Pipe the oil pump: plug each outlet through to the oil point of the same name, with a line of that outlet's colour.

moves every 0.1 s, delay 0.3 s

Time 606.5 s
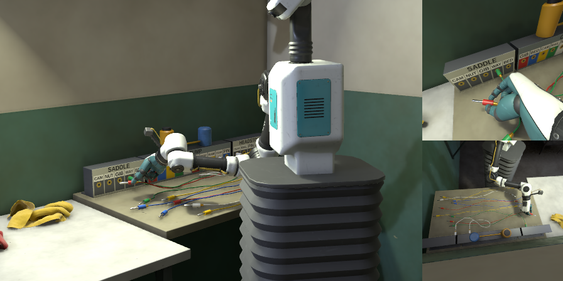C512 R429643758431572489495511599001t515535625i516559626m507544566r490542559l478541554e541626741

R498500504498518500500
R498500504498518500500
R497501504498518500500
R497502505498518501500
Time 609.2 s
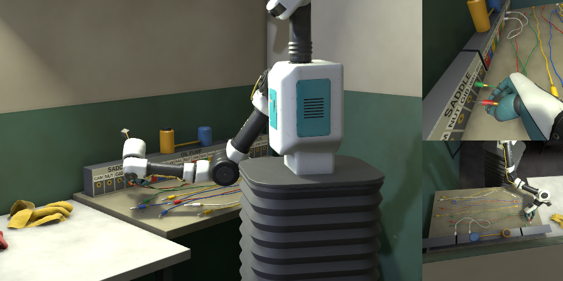C512 R423647769444570544575521562001t514535625i516559626m507544566r490542559l478541554e506621718

R499497503
R498498503
R498498502
R499497501
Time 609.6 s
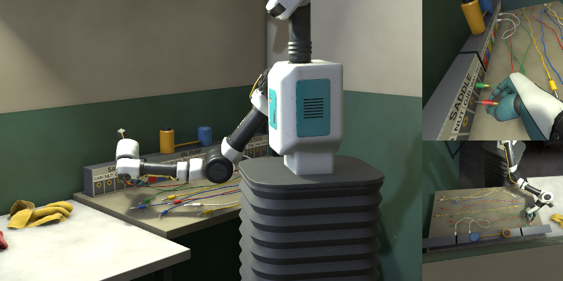C512 R421647770447570548579521558001t515535625i516559626m507544567r490542560l478541554e503620718

R500498500
hold
hold
R500498500t501509498i501491497
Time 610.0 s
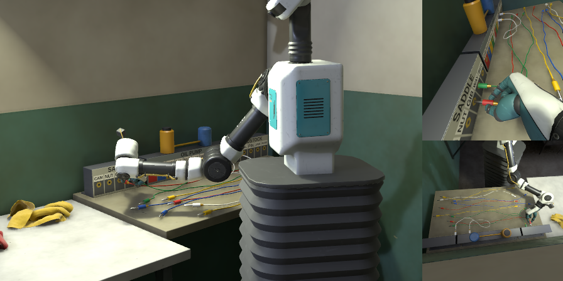C512 R420647771446570548579521558001t515535625i516559626m507544567r490542560l478541554e502619718

R498498502t502515495i503484494
R496498504t503522492i504478491m500500498r500500499l500500499
R495498504t503523491i504478491m500500497r500501497l500501498
R496498504
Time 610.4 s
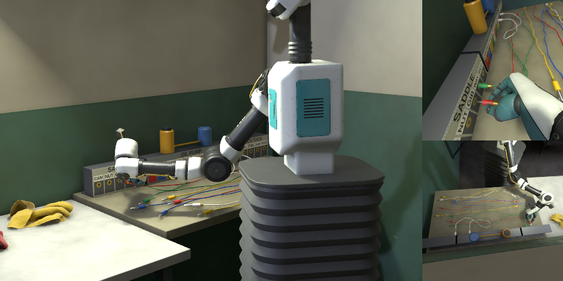C512 R420647772446570548579521558001t515535625i516559626m507544567r490542560l478541554e502618718

R497498503t503517494i503483494r500500499
R500498501t501506498i501494498m500500501r500499501l500499501
R503498498500499500500t500498500i500501500m500500502l500499501
R509499493499494500500t500496500i499503500r500500502
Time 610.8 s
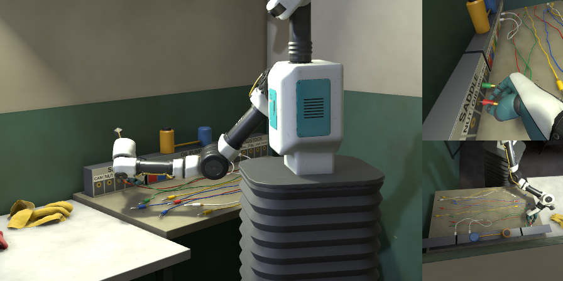C512 R418647774447570548579520558000t515536624i516559626m507544564r490543557l478542552e500617719

R514500488499489499500t500496500i499504500r500500501
R513500489
R507498495500497500500t500505500i501495500m499499508r500498507l501498507
Rt501511497i502488497m499499507r500499506l501499506
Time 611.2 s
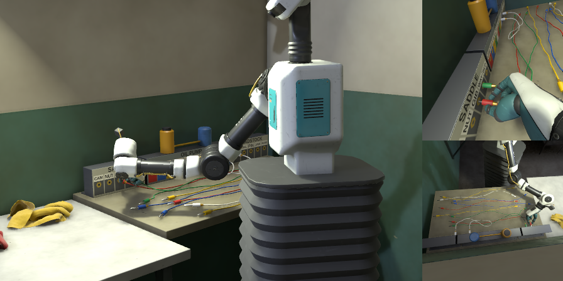C512 R419648772444570544575521562004t515533625i516561626m507544566r490542559l478541553e506621720

R499499500t500505500i501494500m500500507r500499506l501499506
Rt501512496i502487495m500500501r500500501l501500501
R500498500t501508498i501492497m500500497r500500498l500500498
R500498501t501505499i501494498r500500497l501500497
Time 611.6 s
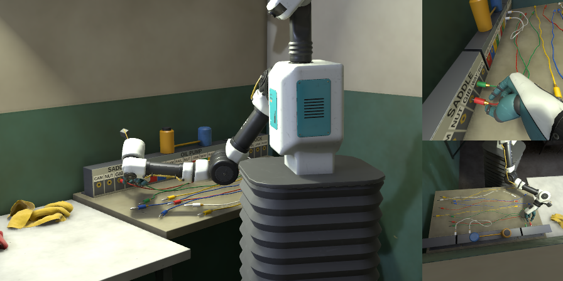C512 R422648770442571541572521566000t515536624i516558626m506543572r490540564l478539558e508622720

R499498502m500500497r500500497
R497498502m500500497r500501498l500501498
R495498503t501505498r500501498
R494499505i501494498m500500497r500501498l500501498
